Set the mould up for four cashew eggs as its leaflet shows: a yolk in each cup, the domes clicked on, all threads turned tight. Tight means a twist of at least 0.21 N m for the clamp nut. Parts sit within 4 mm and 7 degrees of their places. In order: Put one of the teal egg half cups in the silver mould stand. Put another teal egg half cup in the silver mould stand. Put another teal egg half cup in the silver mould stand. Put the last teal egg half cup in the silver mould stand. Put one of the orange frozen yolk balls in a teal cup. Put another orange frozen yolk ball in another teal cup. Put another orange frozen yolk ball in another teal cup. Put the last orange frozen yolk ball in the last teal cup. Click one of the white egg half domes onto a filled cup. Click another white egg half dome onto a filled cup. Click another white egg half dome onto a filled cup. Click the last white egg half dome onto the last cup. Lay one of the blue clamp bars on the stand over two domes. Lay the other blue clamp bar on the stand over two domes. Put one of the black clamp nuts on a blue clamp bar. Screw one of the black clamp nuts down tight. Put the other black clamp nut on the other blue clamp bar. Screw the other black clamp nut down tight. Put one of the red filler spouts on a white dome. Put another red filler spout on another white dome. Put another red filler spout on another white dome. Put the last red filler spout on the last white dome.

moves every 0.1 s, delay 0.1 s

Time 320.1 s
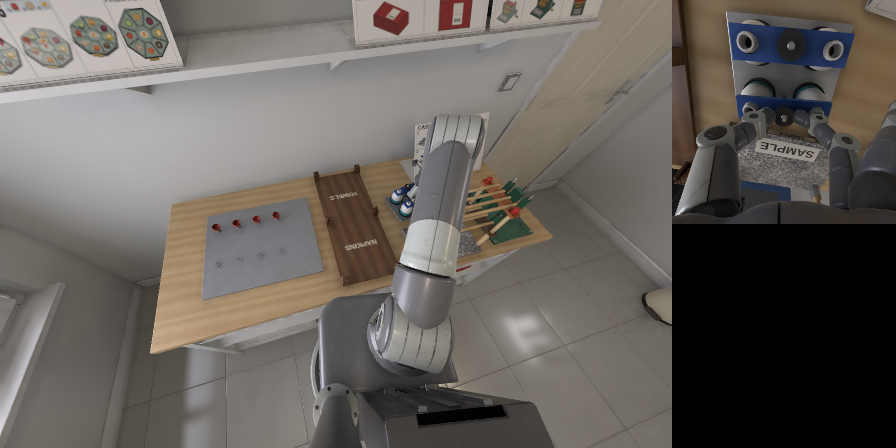C557 R599703419499600501597500524022t500477675i530627655m500522677r470626655e559575350 E495557

R501499499500554500500
R501499499500543500500
R500499499499530500500
R500499499499516500500
R500499499500505500500
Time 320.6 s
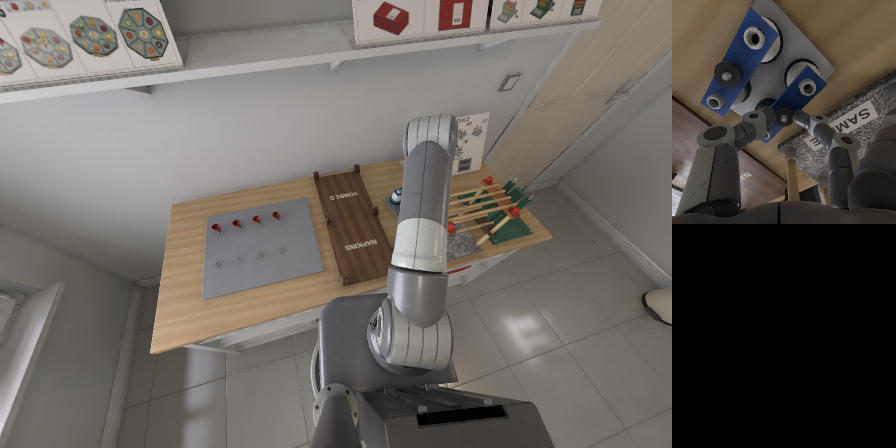C557 R599703419500600500584500446022t500477675i530627655m500522677r470626655e552577353 E495557

hold
hold
Rt500516494m500476490
R501498499500499500500t500501500m500497500
R501497499500496500500t500499500m500501500
R500497499500491500500t500498500m500503500
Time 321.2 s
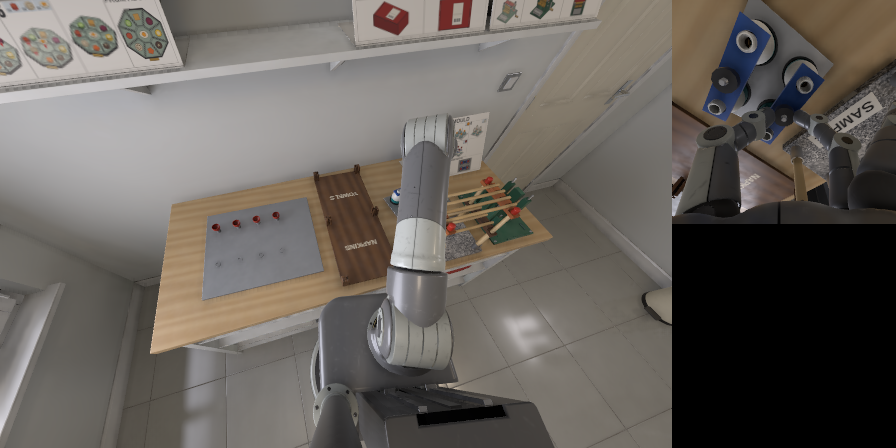C557 R600703419500600500584500446024t500475676i530627655m500523678r470626655e552577353 E495557

R500498499500479500500t500498499m500503499
R500499499499466500500t500497499m500504499
R500500500499457500500t500497499m500503500
R500500500500452500500
R500500500500450500500t500498500
